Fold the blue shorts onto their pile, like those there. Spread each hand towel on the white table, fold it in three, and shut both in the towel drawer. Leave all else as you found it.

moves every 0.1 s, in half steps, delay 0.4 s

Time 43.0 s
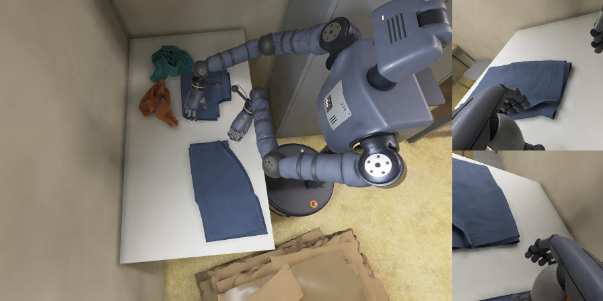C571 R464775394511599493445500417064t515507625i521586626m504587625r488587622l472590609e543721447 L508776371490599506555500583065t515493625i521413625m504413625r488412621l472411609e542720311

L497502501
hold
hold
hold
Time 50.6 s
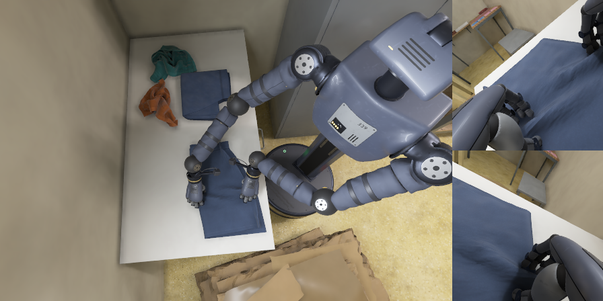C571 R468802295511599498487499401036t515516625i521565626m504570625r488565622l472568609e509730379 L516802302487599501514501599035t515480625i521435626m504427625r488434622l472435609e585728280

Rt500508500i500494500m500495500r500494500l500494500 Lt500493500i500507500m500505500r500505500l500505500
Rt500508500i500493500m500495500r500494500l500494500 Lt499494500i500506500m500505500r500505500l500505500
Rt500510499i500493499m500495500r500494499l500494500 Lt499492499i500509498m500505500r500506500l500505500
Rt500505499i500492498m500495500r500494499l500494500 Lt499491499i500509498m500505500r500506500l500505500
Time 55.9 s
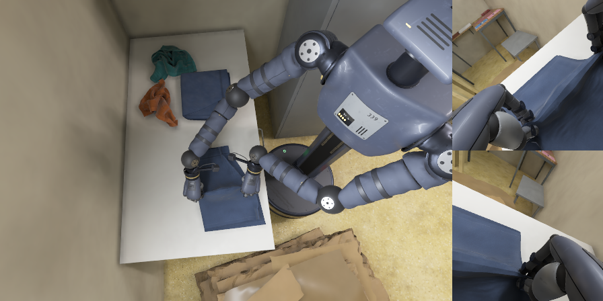C571 R468785295512599498487499401001t515532625i521548625m503548626r487547621l472549610e508715380 L516784302488599501513500599001t517465625i522448626m506449624r487453621l472451609e585713280

hold
hold
hold
hold
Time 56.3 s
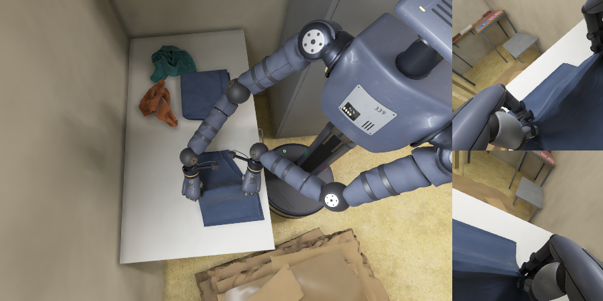C571 R468778295512599498487499401001t515532625i521548625m503548626r487547621l472549610e509706379 L516778302488599501513500599001t517465625i522448626m506449624r487453621l472451609e585705280

hold
R500474500500502500500 L502476501500504500500e506502490
R499450502500506500500 L500452500500506500500e510502480
R500440504500506500500 L500442500500506500500e508498475
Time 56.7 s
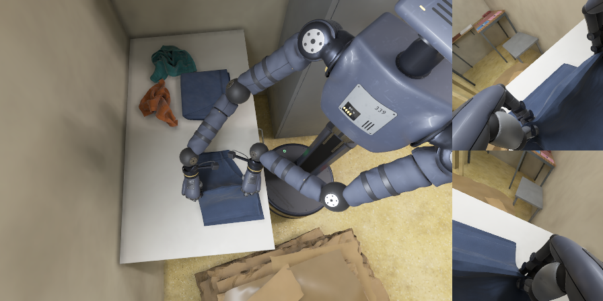C571 R468778295512599498487499401001t515532625i521548625m503548626r487547621l472549610e509705379 L516778302488599501513500599001t517465625i522448626m506449625r487453621l472451609e585704280

R500442506503506499500 L502444501500506500500e501492475
R500442506503506499500 L502444501500506500500e497488475
R500442506500506500500 L502446501500506500500e496486477
R498444510498508499500 L500446500500508500500e496484477
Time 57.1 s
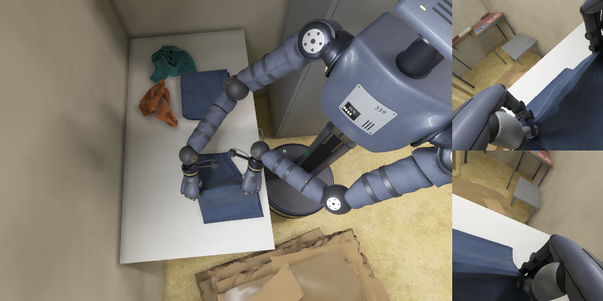C571 R467771295512599498485499401001t515532625i521548625m503548626r487547621l472549610e508704382 L516771302488599502515500599001t517465625i522448626m506449625r487453621l472451609e586704278

R499444513498510499500 L501446503497510501500e494484478
R502442518497512501500 L504444506497514501500e494482478
R502442522497514501500 L505444509497514501500e493482480
R502442527497514501500 L503444510497514501500
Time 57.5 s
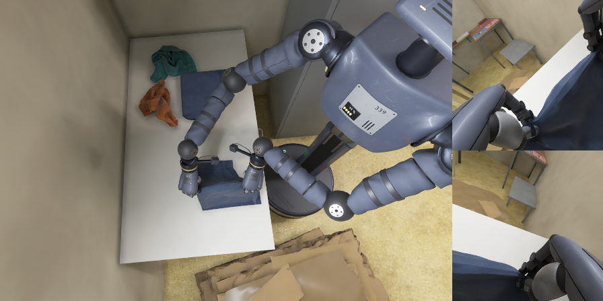C571 R467759296512599497480500402001t515532625i521548625m503548626r487547621l472549610e505701388 L516760302488599502520500598001t517465625i522448626m506449625r487453621l472451609e586702273

R503446529497514501500 L504446512496514500500
R502452533496514500500 L503450514496514500500
R503456536496514500500 L504458517497514501500
R505462536498516499500 L505464515497516501500
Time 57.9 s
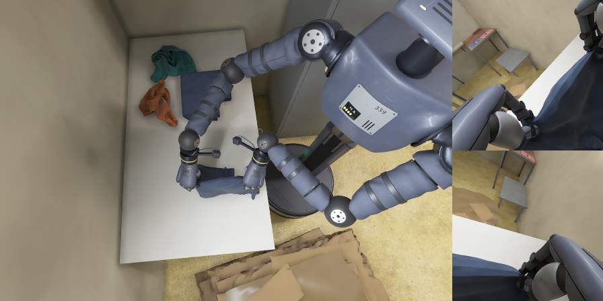C571 R468747300511599494471498404001t515532625i521548625m503548626r487547621l472549610e504698396 L516748303487599501529502596001t517464625i522448626m506449625r487453621l472451609e585698268

R505468536497518501500 L507470516497518501500
R505472541497520501500 L508474518497520501500e492482488
R508474544497522501500 L508474523497520501500
R511476549499522502500 L509476525497520501500
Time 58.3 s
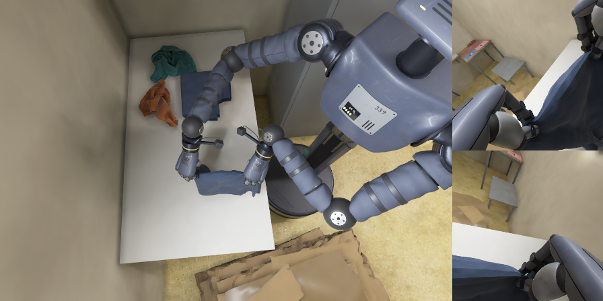C571 R468738307509599490461495408001t515532625i521548625m503548626r487547621l472549610e504695406 L517738306487599500539505592001t517464625i522448626m506449625r488453621l472451609e583695266

R513478555499520502500 L511478528497522501500
R514480557497520501500 L510480530497522501500
R515484560497520501500 L511484532499520502500
R516488562497520501500 L512488535499520502500e500504506
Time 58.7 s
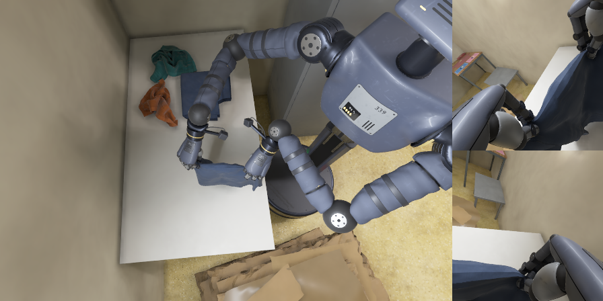C571 R470732316506599487448492415001t515533625i521548625m503549626r487547621l472549610e506691416 L518732311486599500552507585001t518464624i522448626m506449625r488453621l472451609e581692264

R515492560499520502500 L511492532497520501500e506516511
R511496539500512500500 L507496520
L504498506499504502500
hold
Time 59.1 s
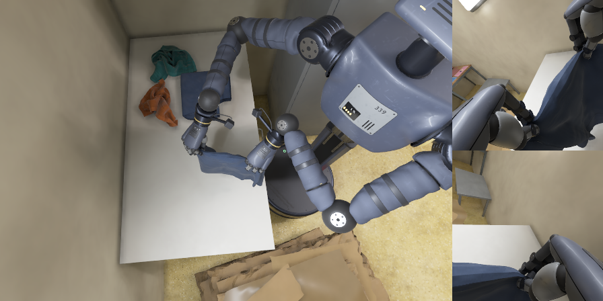C571 R473728328503599485436490424000t515533625i521548625m503549626r487547621l472549610e510684429 L520728317485599501564509576001t518464624i522447626m506449625r488453621l472451609e580690264

hold
L501500498
hold
hold
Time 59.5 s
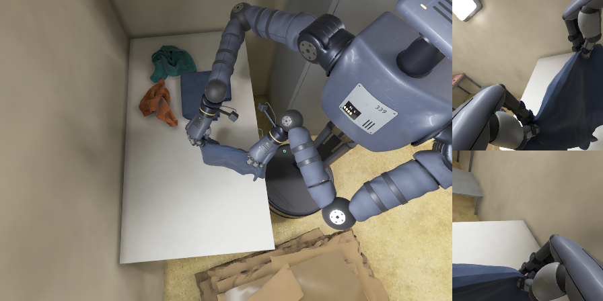C571 R474727335502599484431489429000t515533625i521548625m503549626r487547621l472549610e513677437 L521728321484599501570511571001t518464624i522447626m506449625r488453621l472451609e581692266

hold
hold
hold
hold
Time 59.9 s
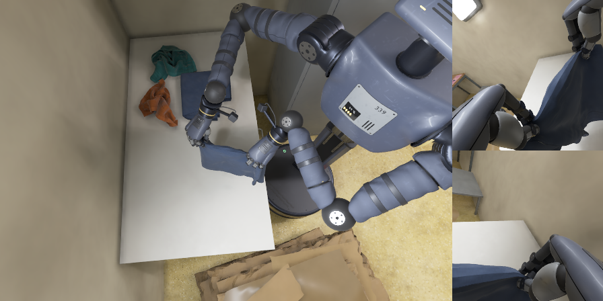C571 R474727334502599484431489428000t515533625i521548625m503549626r487547621l472549610e513677437 L521728321484599501570511571001t518464624i522447626m506449625r488453621l472451609e581692266

hold
hold
hold
hold
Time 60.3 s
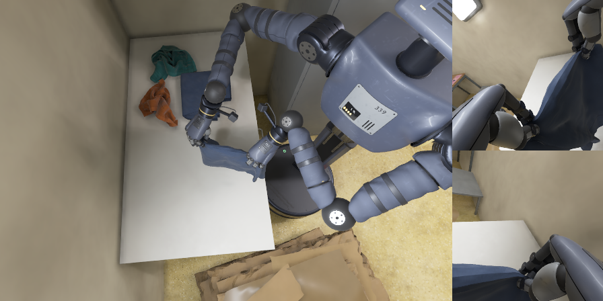C571 R474728334502599484431490428000t515533625i521548625m503549626r487547621l472549610e513677437 L521728321484599501570511571001t518464624i522447626m506449625r488453621l472451609e581692266

hold
hold
hold
hold
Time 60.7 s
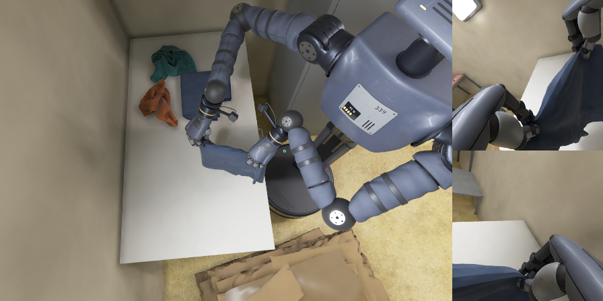C571 R474727334502599484431489428000t515533625i521548625m503549626r487547621l472549610e513677437 L521728321484599501570511571001t518464624i522447626m506449625r488453621l472451609e581692266

hold
hold
hold
hold
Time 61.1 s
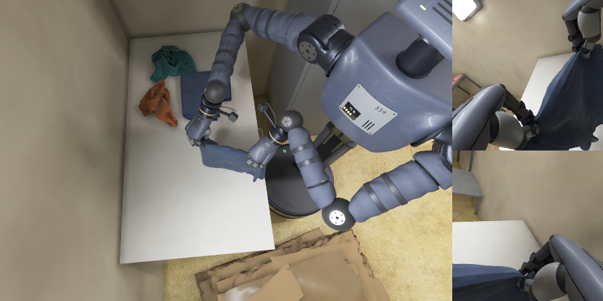C571 R474727334502599484431490428000t515533625i521548625m503549626r487547621l472549610e513677437 L521728321484599501570511571001t518464624i522447626m506449625r488453621l472451609e581692266

hold
hold
hold
hold
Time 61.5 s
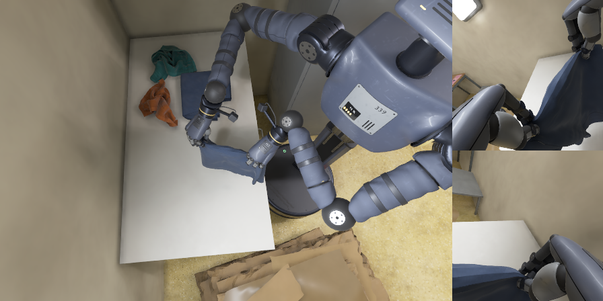C571 R474727334502599484431490428000t515533625i521548625m503549626r487547621l472549610e513677437 L521728321484599501570511571001t518464624i522447626m506449625r488453621l472451609e581692266

hold
hold
hold
hold
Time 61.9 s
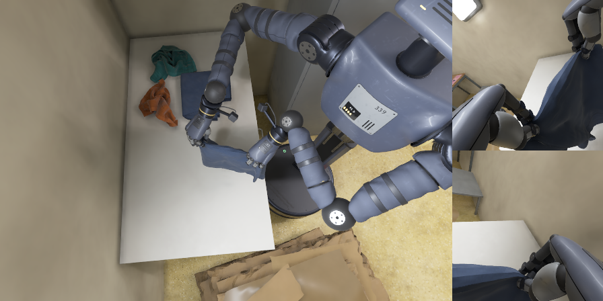C571 R474727334502599484431490428000t515533625i521548625m503549626r487547621l472549610e513677437 L521728321484599501570511571001t518464624i522447626m506449625r488453621l472451609e581692266

hold
hold
hold
hold
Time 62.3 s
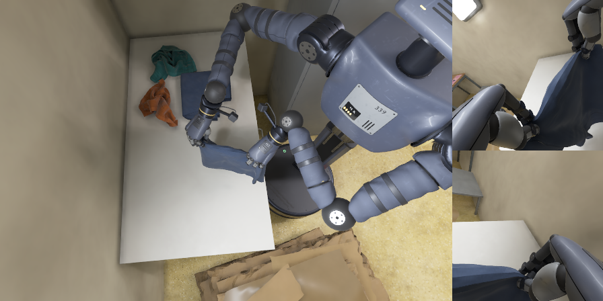C571 R474727334502599484431490428000t515533625i521548625m503549626r487547621l472549610e513677437 L521728321484599501570511571001t518464624i522447626m506449625r488453621l472451609e581692266

hold
hold
hold
hold
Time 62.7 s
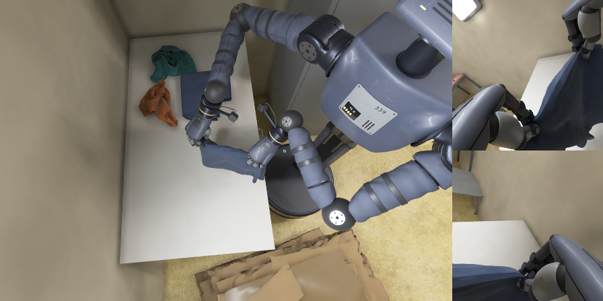C571 R474727334502599484431490428000t515533625i521548625m503549626r487547621l472549610e513677437 L521728321484599501570511571001t518464624i522447626m506449625r488453621l472451609e581692266

hold
hold
Re507514498
Re522542494
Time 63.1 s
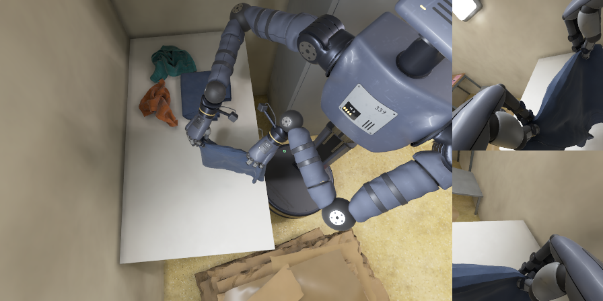C571 R474727334502599484431490428000t515533625i521548625m503549626r487547621l472549610e513677437 L521728321484599501570511571001t518464624i522447626m506449625r488453621l472451609e581692266

R500500500e533566487
Re540574481
Re542576476
R500498500e543574468
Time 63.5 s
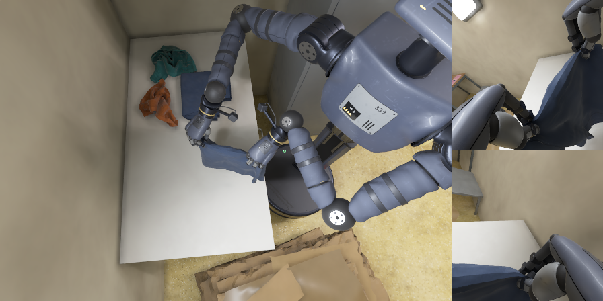C571 R474728334502599484431490428000t515533625i521548625m503549626r487547621l472549610e513678437 L521728321484599501570511571001t518464624i522447626m506449625r488453621l472451609e581692266

Re543572461
Re544570455
Re544566449
Re544562442
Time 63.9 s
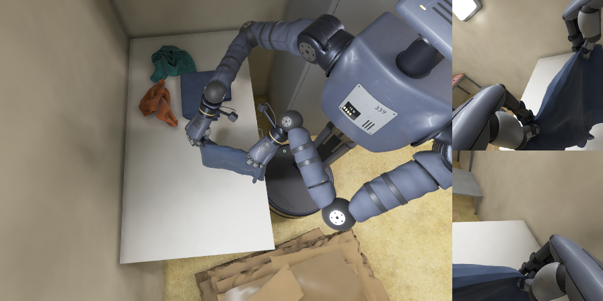C571 R474728334502599484431490428000t515533625i521548625m503549626r487547621l472549610e521693433 L521728321484599501570511571001t519464624i522447626m506449625r488453621l472451609e581692266

Re543558435
Re536546441
hold
hold
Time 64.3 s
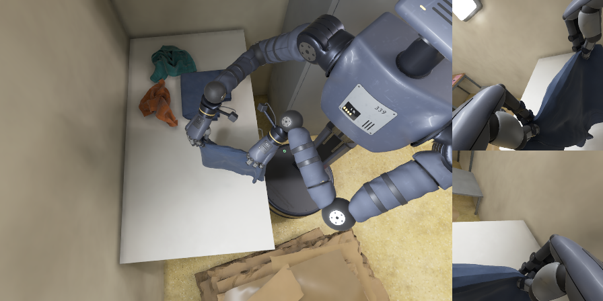C571 R474728334502599484431490428000t515533624i522548625m503549626r487547621l472549610e531708424 L521728321484599501570511571001t519464624i522447626m506449625r488453621l472451609e581692266

hold
hold
hold
hold
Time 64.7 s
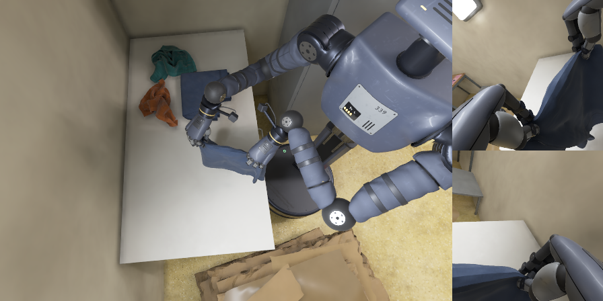C571 R474728334502599484431490428000t515533624i522548625m503549626r487547621l472549610e538717413 L521728321484599501570511571001t519464624i522447626m506449625r488453621l472451609e581692266

hold
hold
hold
hold
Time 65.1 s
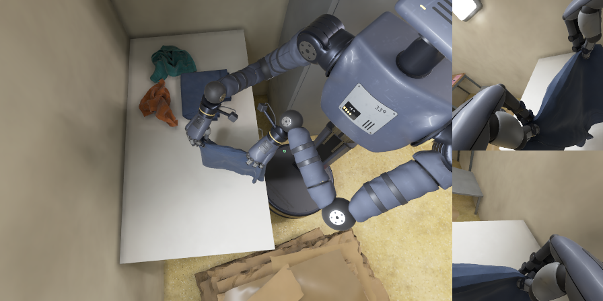C571 R474728334502599484431490428000t515533624i522548625m503549626r487547621l472549610e538717413 L521728321484599501570511571001t519464624i522447626m506449625r488453621l472451609e581692266

hold
hold
hold
hold
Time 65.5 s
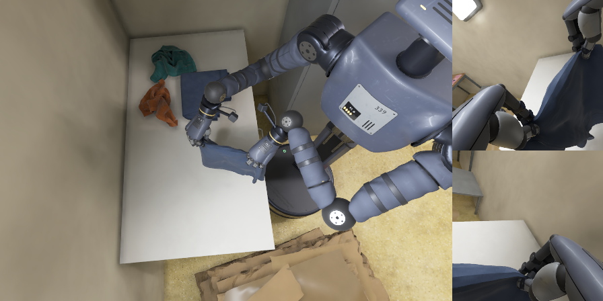C571 R474728334502599484431490428000t515533624i522548625m503549626r487547621l472549610e538717413 L521728321484599501569511571001t519464624i522447626m506449625r488453621l472451609e581692266

hold
hold
hold
Re504508489
Re518522466
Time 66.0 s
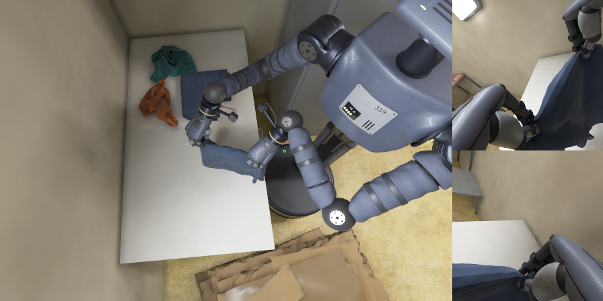C571 R474728334502599484431490428000t515533624i522548625m503549626r487547621l472549610e538717413 L521728321484599501569511571001t519464624i522447626m506449625r488453621l472451609e581692266

R500498500e528530446
Re529528436
Re528526434
Re526520435
hold
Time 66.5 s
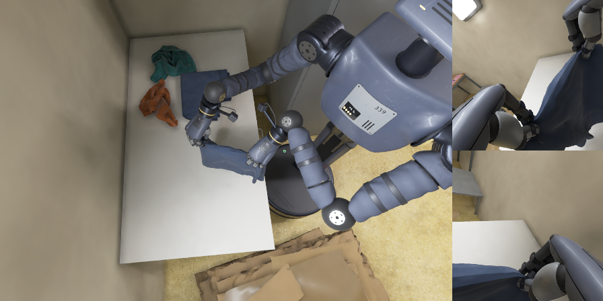C571 R474728334502599484431490428000t515533624i522548625m503549626r487547621l472549610e540719409 L521728321484599501569511571001t519464624i522447626m506449625r488453621l472451609e581692266

hold
Re500502494
hold
hold
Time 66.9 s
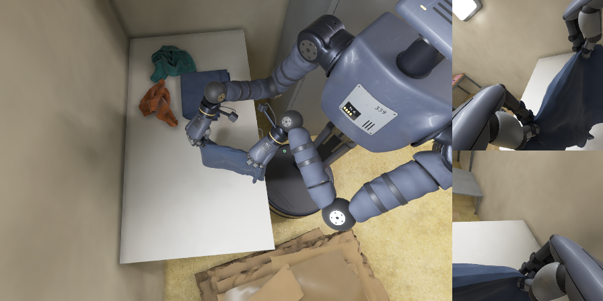C571 R474728334502599484431490428000t515533624i522548625m503549626r487547621l472549610e546724396 L521728321484599501569511571001t519464624i522447626m506449625r488453621l472451609e581692266

hold
hold
hold
B500500490
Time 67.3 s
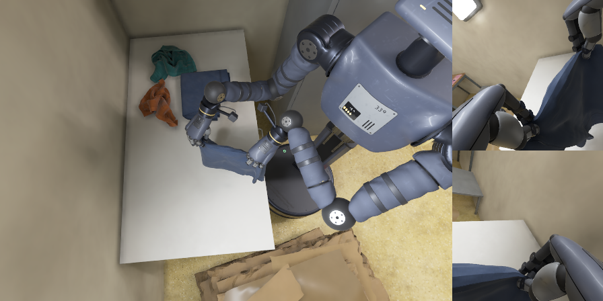C571 R474728335502599484431490428000t515533624i522548625m503549626r487547621l472549610e547725393 L521728321484599501569511571001t519464624i522447626m506449625r488453621l472451609e581692266

B500500473
R499498502 L501498503 B500500456
B500500448
R500498506 B500500450
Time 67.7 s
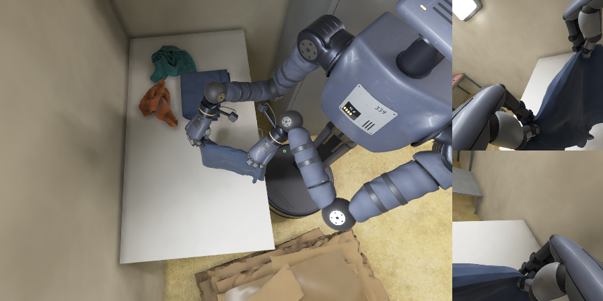C571 R474728335502599484431490429000t515533624i522548625m503549626r487547621l472549610e547725393 L521728321484599501570511571001t519464624i522447626m506449625r488453621l472451609e581692266

B500500461
R501498498 B500500480
R500498494 Lt503457475 B502500492
R501498492 L501500492m499510494 B507500489
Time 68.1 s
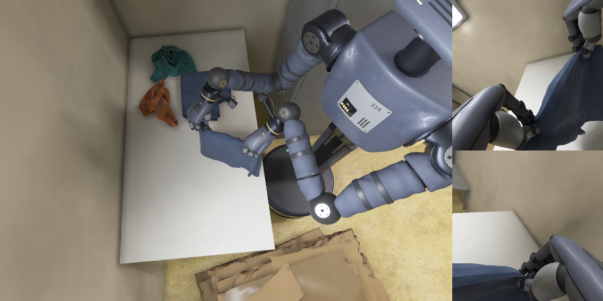C571 R473728353500599484422490438000t515533624i522548625m503549626r487547621l472549610e552725401 L518728334484599503578511561001t519464624i522447626m506449625r488453621l472451609e572692270

B514500475
B521499461
R492502503 L494500504 B526499451
R493502506 L496500505 B530498443
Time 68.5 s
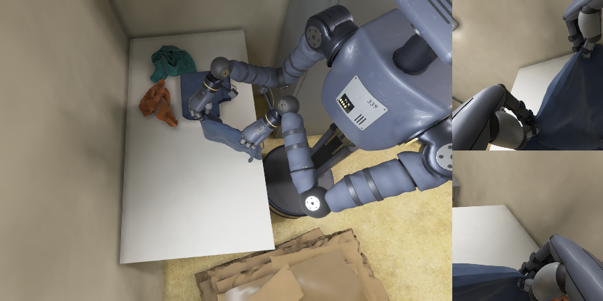C571 R473727362499599484419489443000t515533624i522548625m503549626r487547621l472549610e556725406 L517728340484599504582511557001t519463624i522447626m506449625r488453621l472451609e565692274

R499500504500502500500 B534498435
B538498429
B540497426
B541497422
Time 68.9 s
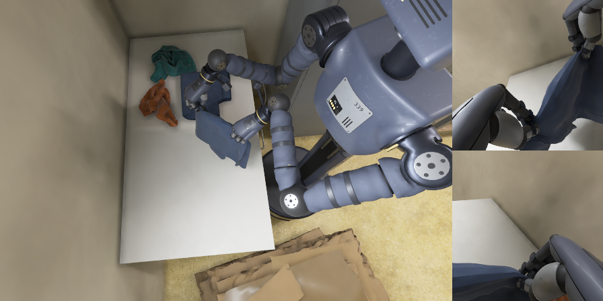C571 R467728374497599484412490453000t515533624i522548625m503549626r487547621l472549610e554725408 L507728347485599506588511546000t519463624i522447626m506449624r488453621l472451609e550692276

B541497422
B540497425
B538497428
B535497433
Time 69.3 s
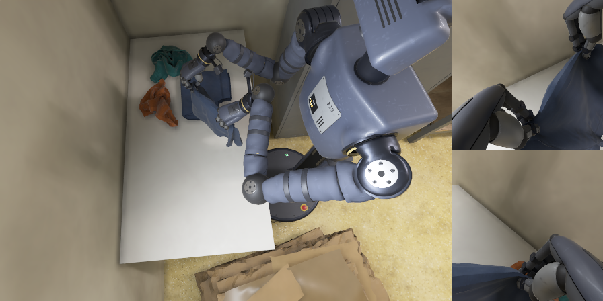C571 R461727399493599486404489474000t515533624i522548625m503549626r487547621l472549610e553725413 L494728364486599509596511526000t520463624i522447627m506449624r488453621l472451609e522692285

B532498440
B528498450
B522499459
R501498498 B516499469
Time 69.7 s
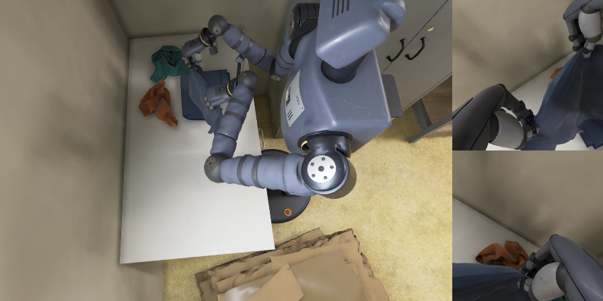C571 R460728426490599487401490497000t515533624i522548625m503549626r487547621l472549610e553725418 L484728384489599512599511504000t520463624i522447627m506449624r488453621l472451609e493692301

B510499481
B505499490
R502496494 L502498494 B501499488
B499499473
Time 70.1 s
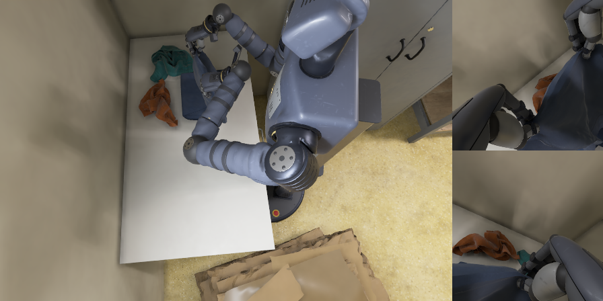C571 R462728443489599489401490511000t515533624i522548625m503549626r487547621l472549610e554725422 L480728398491599513599511489000t520463624i522447627m506449624r488453621l472451609e476692316

R502498501 L503498499 B499499454
L505498504 B500499441
R505500509 B500499436
B500499439
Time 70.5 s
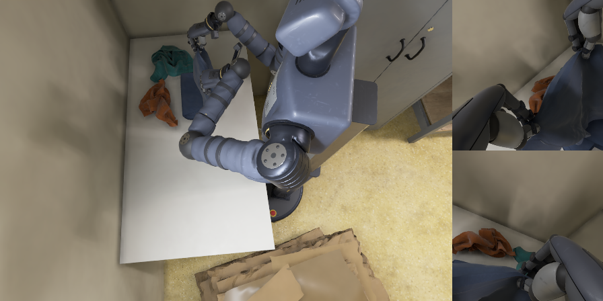C571 R464728447488599490402490515000t515533624i522548625m503549626r487547621l472549610e554725423 L481728401491599514598511485000t520463624i522447627m506449624r488453621l472451609e472692320

R501498498 B500499449
B500499464
B500499483
R495498496m503486492
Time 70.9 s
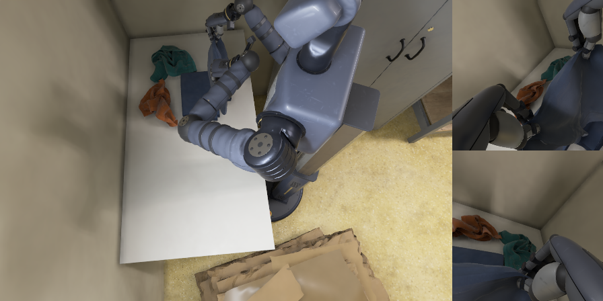C571 R485728463486599492406490532000t515533624i522548625m503549626r487547621l472549610e568725423 L493728415494599515594511469000t520463624i522447627m506449624r488453621l472451609e470692334

hold
hold
L499498497
R503498499500498500500 L501498498
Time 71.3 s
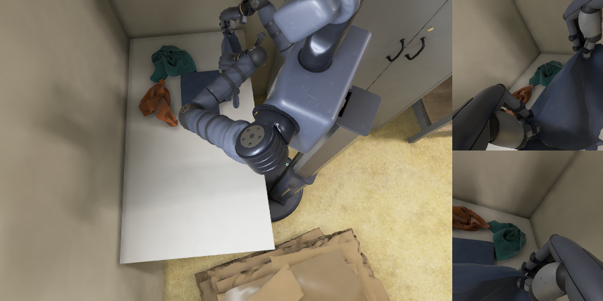C571 R496728469485599493409489540000t515533624i522548625m503549626r487547621l472549610e577725422 L500728421495599515591511460000t521462624i522446627m506449624r488453621l472451609e469692345

hold
hold
hold
B500500500
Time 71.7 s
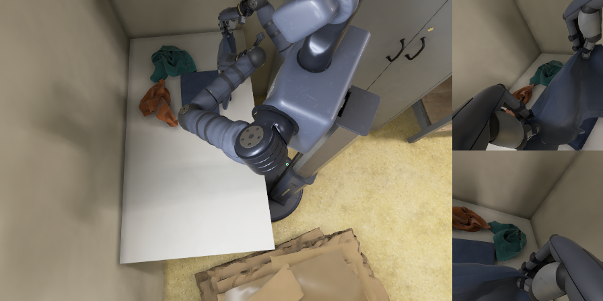C571 R495728469486599493409490540000t515533624i522548625m503549626r487547621l472549610e576725422 L499728420495599515591511460000t521463624i522446627m506449624r488453621l472451609e469692345

hold
hold
hold
hold
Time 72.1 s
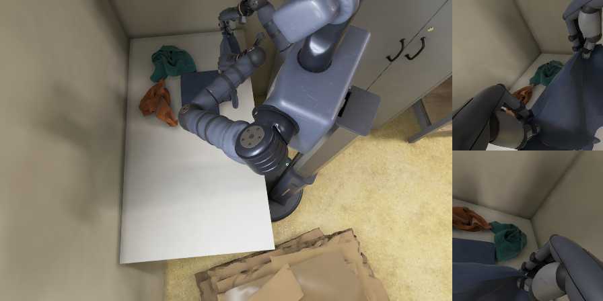C571 R495728469486599493409490539000t515533624i522548625m503549626r487547621l472549610e577725422 L499728420495599515591511460000t521463624i522447627m506449624r488453621l472451609e469692345

hold
hold
hold
hold
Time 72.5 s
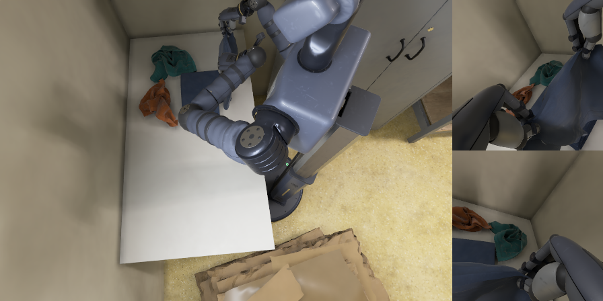C571 R495728469486599493409489539000t515533624i522548625m503549626r487547621l472549610e577725422 L499728420495599516591511460000t521463624i522447627m506449624r488453621l472451609e469692345

hold
hold
hold
hold
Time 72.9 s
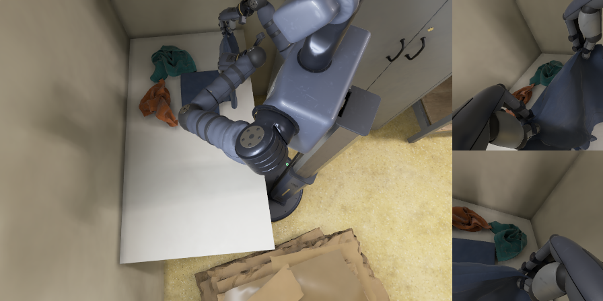C571 R495728469486599493409490539000t515533624i522548625m503549626r487547621l472549610e577725422 L499728420495599516591511460000t521463624i522447627m506449624r488453621l472451609e469692345

R494504498500498500500 L494504498500498500500
R489510496500494500500 L491510496500494500500
R484512496501492498500 L487514495499492497500
R486512497499494497500 L487512495499492497500
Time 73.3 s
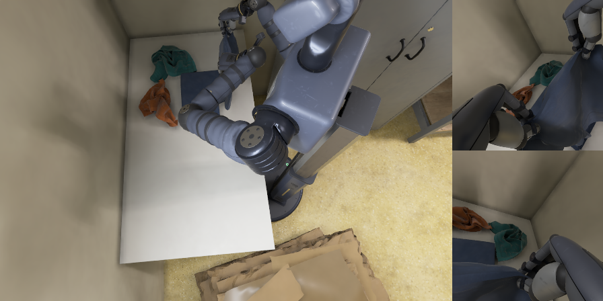C571 R495728469486599493409490539000t515533624i522548625m503549626r487547621l472549610e577725422 L499728420495599516591511460000t521463624i522447627m506449624r488453621l472451609e469692345

R486512497498494499500 L487510495501494498500
R486512497500494500500 L489510496500494500500
R486512497501494498500 L489512496500494500500
R488510497501494498500 L489512496499494497500
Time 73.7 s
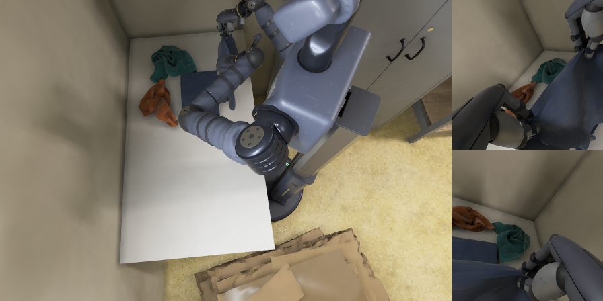C571 R493730468487599492407490535000t515533624i522548625m503549626r487547621l472549610e576725423 L497730420495599515593510464000t520463624i522447627m506449624r488453621l472451609e469693344

R492506499 L493508497499496497500
R496502499 L498502499500498500500
L501498498
hold
